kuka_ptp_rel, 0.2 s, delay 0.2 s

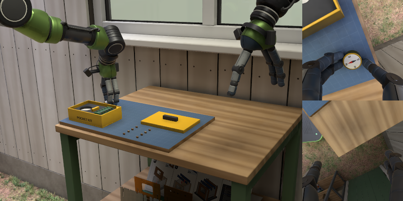R joints -3 50 26 2 -116 3, 644 -187 989, 0 0 -100, 100 0 0, 126, tips 0 -75 146, 12 74 147, -12 74 147. L joints 11 8 67 -42 -69 -91, 490 369 833, 0 0 -100, 7 100 0, 37, tips 0 28 146, 12 -27 147, -12 -27 147. Torso joints 807. Base. Camera 9 -823 1237, 46 84 -31, 87 -49 -4

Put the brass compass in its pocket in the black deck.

L: GRIP(18.2)
L: SET_thumb({thumb_x 0.0, thumb_y -5.1, thumb_z -2.1})
L: SET_index({index_x 0.0, index_y 2.7, index_z -1.6})
L: SET_middle({middle_x 0.0, middle_y 3.3, middle_z -1.7})
